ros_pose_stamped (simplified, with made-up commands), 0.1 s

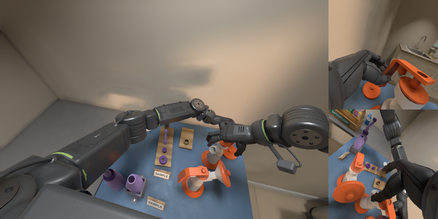R 349 -124 260, 0 1 -100, 23 97 1, 73, tips 13 -2 104, 20 82 105, 6 85 105, -8 33 55, -18 33 50. L 462 -201 162, -70 -54 -47, -57 82 -10, 20, tips 13 -23 105, 20 -55 105, 6 -55 105, -9 -35 50, -18 -33 45. Base. Camera 130 17 658, 63 16 -76, 24 -97 0
right_pose: {position: {x: 0.3485, y: -0.1241, z: 0.2605}, orientation: {x: -0.115, y: -0.993, z: -0.004, w: 0.003}}
right_gripper: {position: 0.0731}
right_thumb: {thumb_x: 0.0125, thumb_y: -0.0022, thumb_z: 0.1042}
right_index: {index_x: 0.0201, index_y: 0.0820, index_z: 0.1053}
right_middle: {middle_x: 0.0057, middle_y: 0.0850, middle_z: 0.1051}
right_ring: {ring_x: -0.0081, ring_y: 0.0334, ring_z: 0.0552}
right_little: {little_x: -0.0179, little_y: 0.0326, little_z: 0.0498}
left_pose: {position: {x: 0.4619, y: -0.2012, z: 0.1617}, orientation: {x: 0.232, y: -0.825, z: 0.196, w: 0.477}}
left_gripper: {position: 0.0196}
left_thumb: {thumb_x: 0.0133, thumb_y: -0.0230, thumb_z: 0.1048}
left_index: {index_x: 0.0204, index_y: -0.0554, index_z: 0.1054}
left_middle: {middle_x: 0.0057, middle_y: -0.0550, middle_z: 0.1051}
left_ring: {ring_x: -0.0086, ring_y: -0.0348, ring_z: 0.0502}
left_little: {little_x: -0.0179, little_y: -0.0331, little_z: 0.0450}
base: {forward: 0.0000, left: 0.0000, turn_left: 0.000}

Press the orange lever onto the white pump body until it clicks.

right_pose: {position: {x: 0.3764, y: -0.1488, z: 0.2608}, orientation: {x: -0.158, y: -0.987, z: -0.002, w: -0.002}}
right_gripper: {position: 0.0644}
right_thumb: {thumb_x: 0.0125, thumb_y: 0.0037, thumb_z: 0.1042}
right_index: {index_x: 0.0201, index_y: 0.0770, index_z: 0.1053}
right_middle: {middle_x: 0.0057, middle_y: 0.0800, middle_z: 0.1051}
right_ring: {ring_x: -0.0082, ring_y: 0.0331, ring_z: 0.0545}
right_little: {little_x: -0.0175, little_y: 0.0327, little_z: 0.0491}
left_pose: {position: {x: 0.4785, y: -0.1884, z: 0.1727}, orientation: {x: 0.232, y: -0.825, z: 0.196, w: 0.477}}
left_gripper: {position: 0.0198}
left_thumb: {thumb_x: 0.0125, thumb_y: -0.0227, thumb_z: 0.1047}
left_index: {index_x: 0.0204, index_y: -0.0550, index_z: 0.1054}
left_middle: {middle_x: 0.0057, middle_y: -0.0552, middle_z: 0.1051}
left_ring: {ring_x: -0.0086, ring_y: -0.0338, ring_z: 0.0542}
left_little: {little_x: -0.0182, little_y: -0.0328, little_z: 0.0470}
base: {forward: 0.0001, left: 0.0001, turn_left: 0.000}
